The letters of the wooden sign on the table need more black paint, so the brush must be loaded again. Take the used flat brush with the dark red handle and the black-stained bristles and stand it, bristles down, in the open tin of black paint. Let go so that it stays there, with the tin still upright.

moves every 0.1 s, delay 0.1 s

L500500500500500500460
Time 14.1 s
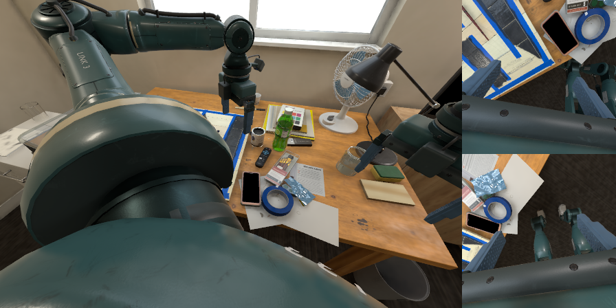C546 R573570290499600500550500413110e598532221 L503575356500600501550501413110e429518340

L497503504
L493507509501499499500
L488513517503495497500
L483519526506491495500
L480522530508487494500
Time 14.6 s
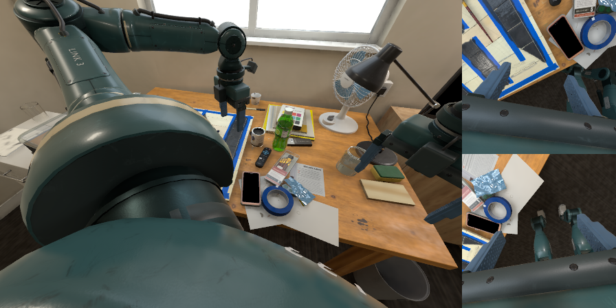C546 R573570290499600500550500413110e598532221 L498581363504600506556502417073e426514335

L480522530509486493500
L480522529510485493500
L481523529510485492500
L481524528510486492500
L481524528510485493500
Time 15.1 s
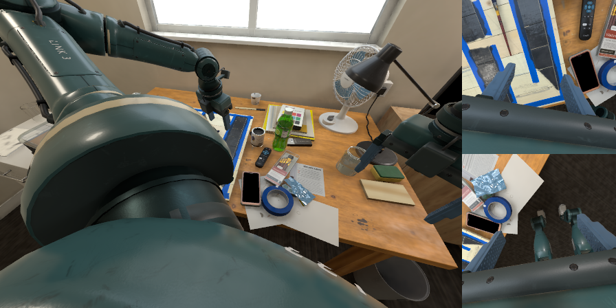C546 R573570290499600500550500413110e598532221 L487593379514596525577506436070e422511329

L482525528510485493500
L482527527510485493500
L483528525510485493500
L484529523510485492500e497519507
L486533520509487493500
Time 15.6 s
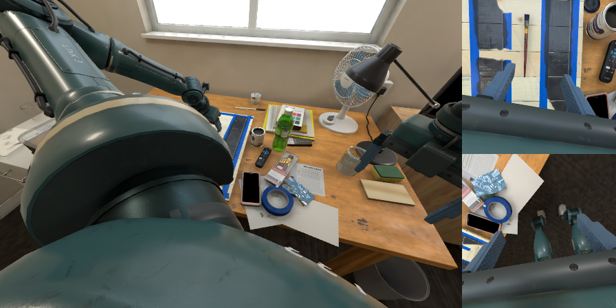C546 R573570290499600500550500413110e598532221 L477608394517587547592503462070e421515331

L489537517508490494500
L493533512505493497500
L497523506502497499500
L499513502
hold
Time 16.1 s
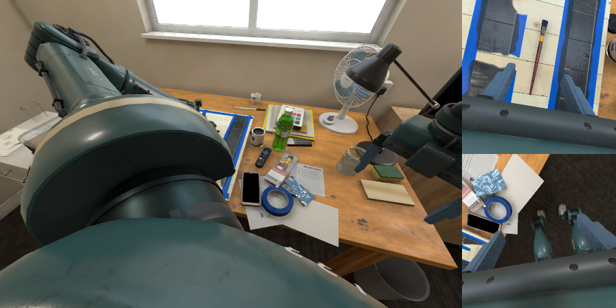C545 R570566291499600500551500414110e596528222 L469619398515582555596500473070e419522334

hold
L500501501500500500460
L501505505500500500460
L502510509500500500460
L503517513500500500467
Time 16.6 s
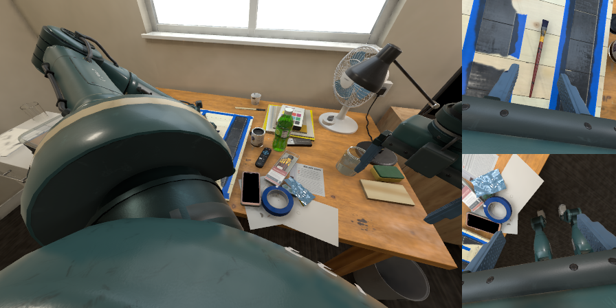C545 R570566291499600500551500414110e596528222 L470621400515582555596500473050e420523336

L503522515
L503523512
L502521507
L502517504
L501514502
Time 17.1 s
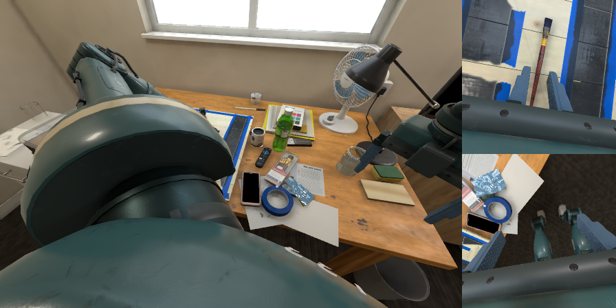C545 R570566291499600500551500414110e596528222 L471632405515582555596500473026e426531342

L500509501
L500505500
hold
L500501500
hold
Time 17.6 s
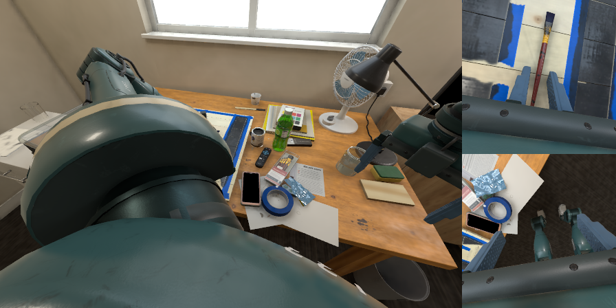C545 R570566291499600500551500414110e596528222 L471635406515582555596500473026e428533343

L500500500500500500481
hold
hold
hold
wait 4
L500494500
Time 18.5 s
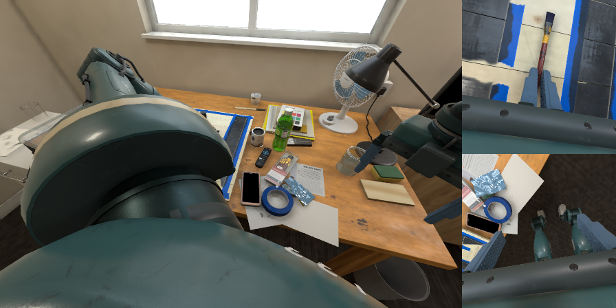C545 R570566291499600500551500414110e596528222 L471635406516582555596500473007e428533343

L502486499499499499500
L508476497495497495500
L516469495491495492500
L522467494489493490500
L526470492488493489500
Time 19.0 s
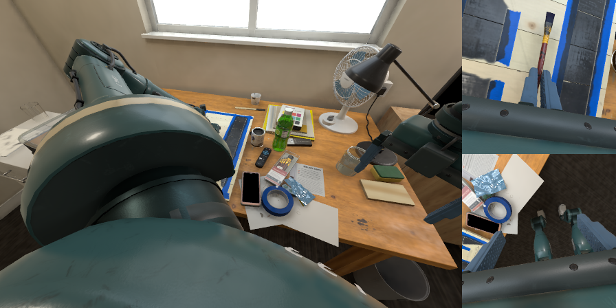C545 R570566291499600500551500414110e596528222 L477622404521586547597487481007e424526340

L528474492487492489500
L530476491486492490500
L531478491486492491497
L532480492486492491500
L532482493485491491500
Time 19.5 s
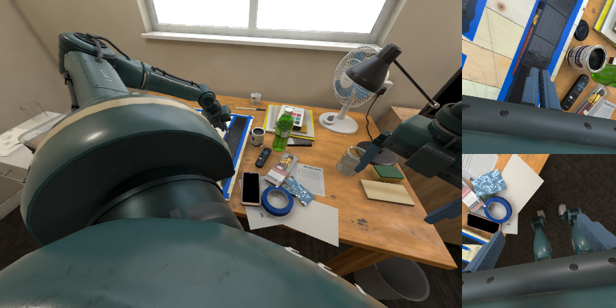C545 R570566291499600500551500414110e596528222 L493609399532590529594466502000e425526340

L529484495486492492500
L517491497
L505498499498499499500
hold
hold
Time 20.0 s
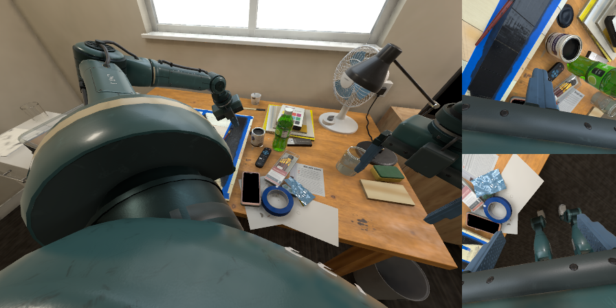C545 R570566291499600500551500414110e596528222 L501604398537591520591461513000e427529342

L496504504501501501526
L491508508503503502500
L487513512506506504500
L485516513509510507500
L485518514510511508500
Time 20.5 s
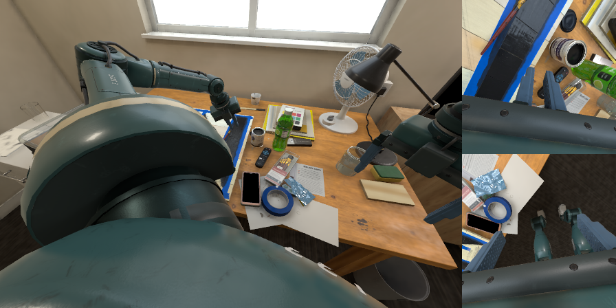C545 R570566291499600500551500414110e596528222 L496610403533591524594466501026e428530343

L485519513511512508500
L486520512511512509500
L488520512511512509500
L490521510510511508500
L491520508510510507500
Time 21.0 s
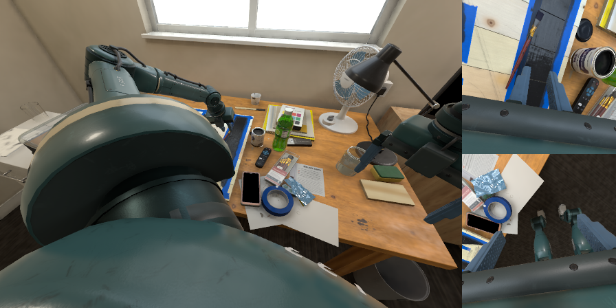C545 R570566291499600500551500414110e596528222 L490619409525590535596482477026e431532345

L493518506509509506500
L495517505508508506500
L496517504507507505500
L496517503505506504500
L498516502503503503500
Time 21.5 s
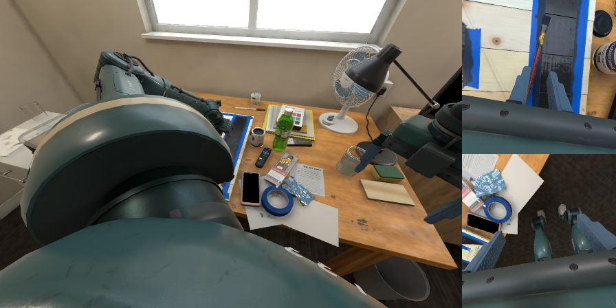C545 R570566291499600500551500414110e596528222 L486630412521587545591498460026e433536346

L499515501
L499511501
L500506501
L500502500
hold
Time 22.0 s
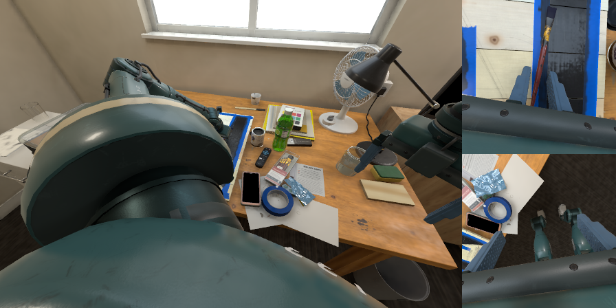C545 R570566291499600500551500414110e596528222 L486635412520587545591500459026e435538347

hold
L500501500500500500481
hold
hold
hold
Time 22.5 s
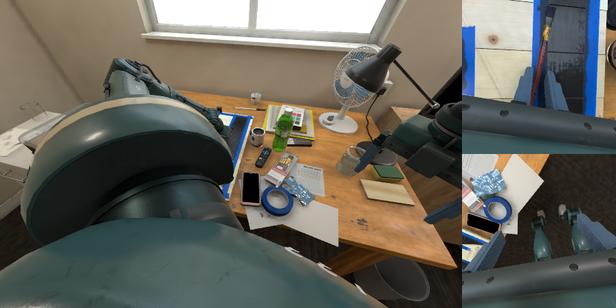C545 R570566291499600500551500414110e596528222 L486635412520587546591500459009e435538348

hold
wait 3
L500495500
L502488499499499498500
L506480498496496495500
L510475495493494493500
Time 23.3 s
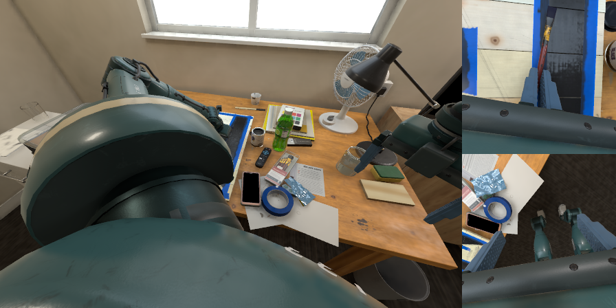C545 R570566291499600500551500414110e596528222 L487632412522587545592497461007e433536347

L513474493491492491500
L515475491489491490500
L517476491488491491500
L519477490488491491500
L520479490489490491500
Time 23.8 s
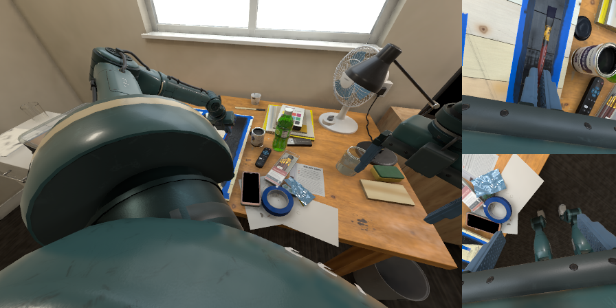C545 R570566291499600500551500414110e596528222 L495618408531590532594476478007e431532345

L521480490488490492500
L522481490488491492500
L522482490488491492500
L522483490487491493500
L522485490487491494500
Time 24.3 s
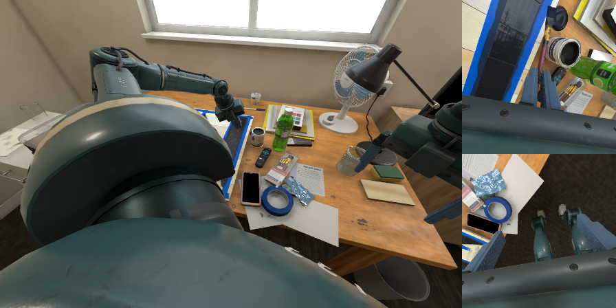C545 R570566291499600500551500414110e596528222 L506608402540590518591459503007e432533346

L522487491487491494500
L521489492488491495500
L516492495490493496500
L510495497494496497500
L505498498497498499500
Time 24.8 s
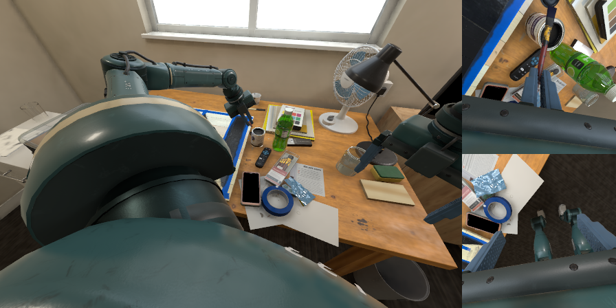C545 R570566291499600500551500414110e596528222 L517601398547588506585453526007e436536348

hold
hold
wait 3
L499501500
hold
L499500500
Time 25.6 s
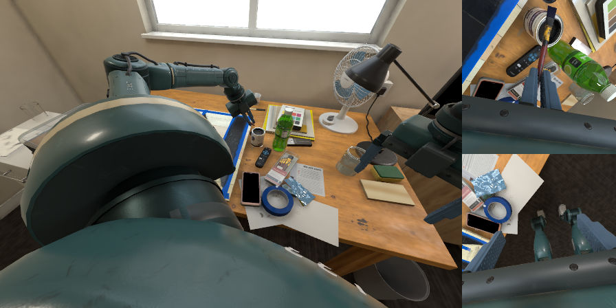C545 R570566291499600500551500414110e596528222 L517601398547588505584453527007e436536348

hold
hold
L505499498499499499500
L511497495496497498500
L517495494492495497500
L521494494488493497500
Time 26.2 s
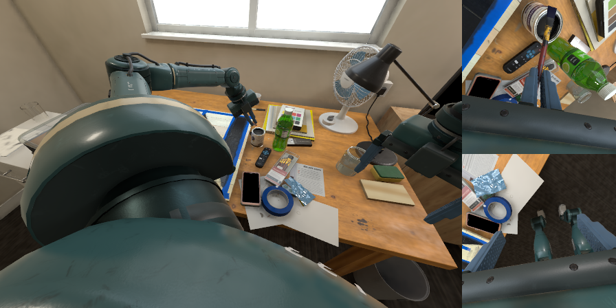C545 R570566291499600500551500414110e596528222 L521600396549587502582453534007e438537349

L522497496486491497500
L520501498485490496500
L515507502485491496500
L510511506484491497500
L506514511484491498500
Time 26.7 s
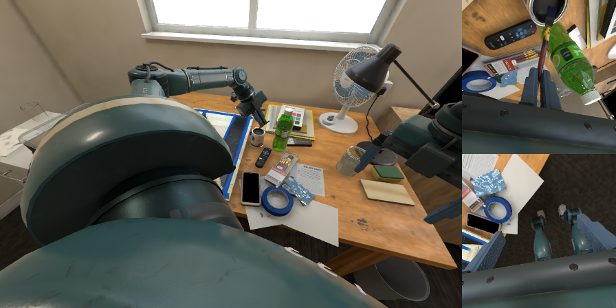C545 R570566291499600500551500414110e596528222 L531603397557581485569463562007e447544352

L503514514485492499500e525513505
L501514514487493499500e526513505
L501514514489494499500e526512503
L499518511493496500500
L498519509497498500500
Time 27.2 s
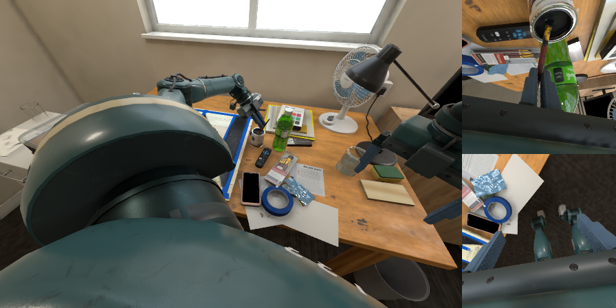C545 R570566291499600500551500414110e596528222 L531610404560576475562476575007e461551354

L498518507
L498514506
L499510504
L499506503
hold
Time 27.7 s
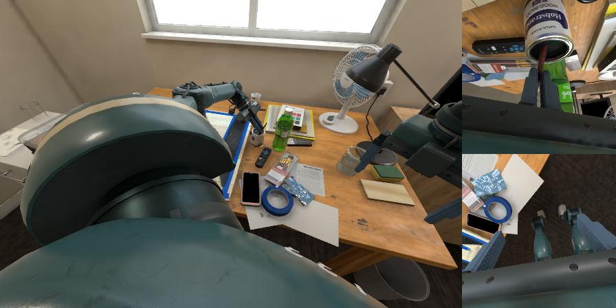C546 R573570290499600500550500413110e598532221 L535622407560575474562476574007e471560355

hold
hold
hold
hold
hold
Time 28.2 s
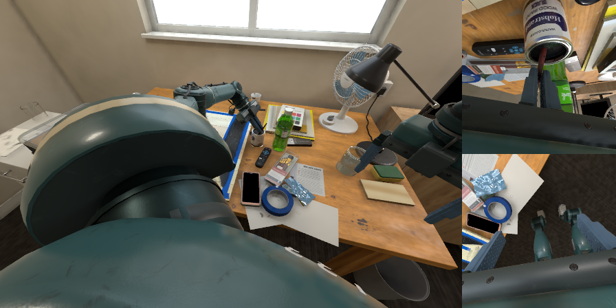C546 R573570290499600500550500413110e598532221 L535622407560576474563476574007e471560356

L501499500
hold
hold
hold
hold
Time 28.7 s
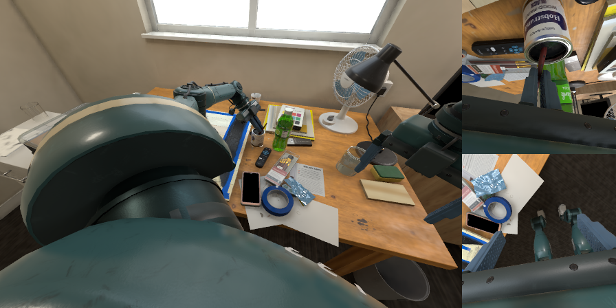C546 R573570290499600500550500413110e598532221 L535622407560576474563476574007e471560356

hold
L500500500500500500517
hold
hold
hold
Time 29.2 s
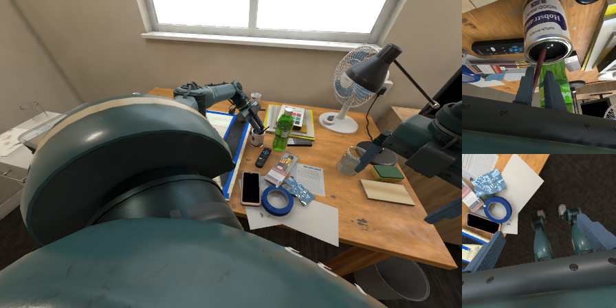C546 R573570290499600500550500413110e598532221 L535622407560576474563476574024e471560356

hold
hold
L498498501500500500540
L494493503500500500540
L488482505500500500540
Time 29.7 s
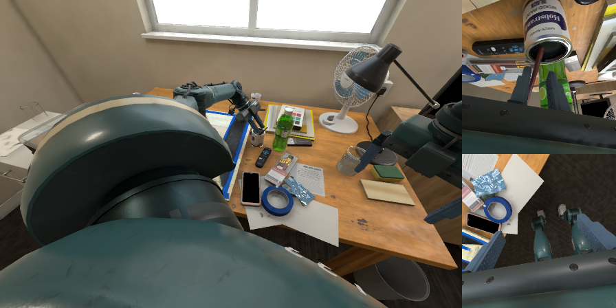C546 R573570290499600500550500413110e598532221 L534620407560576474563476574033e471559356

L483470508500500500537
L480460509
L481455509
L484459507
L490470504
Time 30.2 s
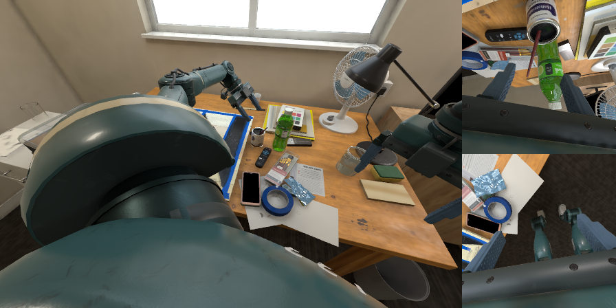C545 R570566291499600500551500414110e596528222 L519595411561576475561476576070e459546355

L495483502
L498493501
hold
hold
hold
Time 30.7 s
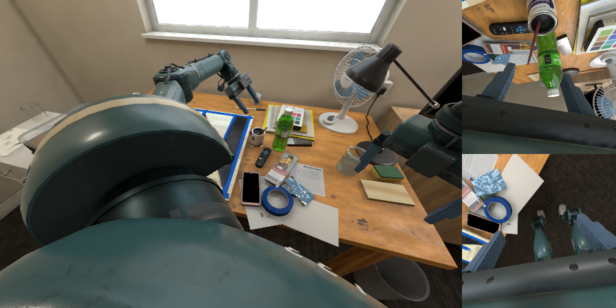C546 R573570290499600500550500413110e598532221 L523595412560576474562476574070e462549357

hold
hold
L501501500
hold
hold
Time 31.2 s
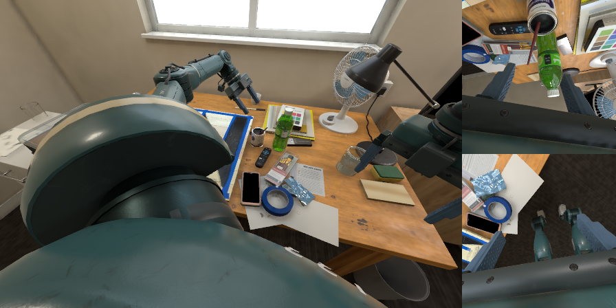C545 R570566291499600500551500414110e596528222 L518591411560576475561476576070e459545355

hold
hold
hold
hold
hold
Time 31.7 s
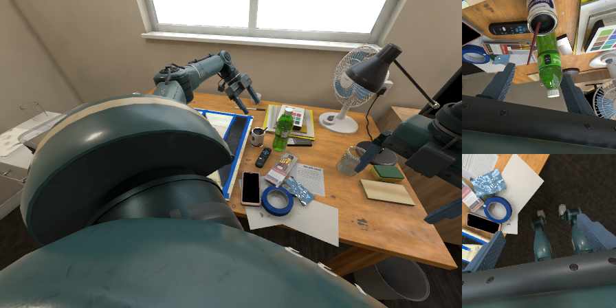C546 R573570290499600500550500413110e598532221 L523596412560576474562476574070e463549357

hold
hold
hold
hold
hold
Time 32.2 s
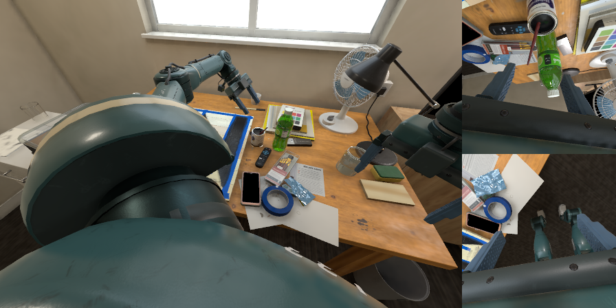C546 R573570290499600500550500413110e598532221 L523596412560576474562476574070e463549357

hold
hold
hold
hold
hold
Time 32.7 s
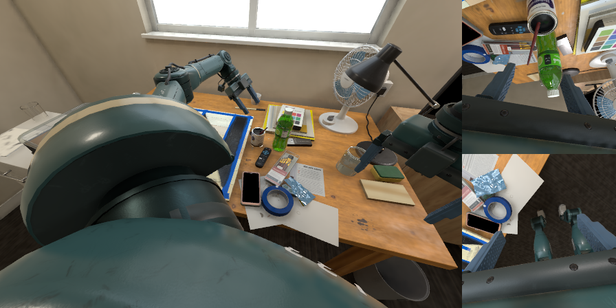C546 R573570290499600500550500413110e598532221 L523596412560576474562476574070e463549357

done
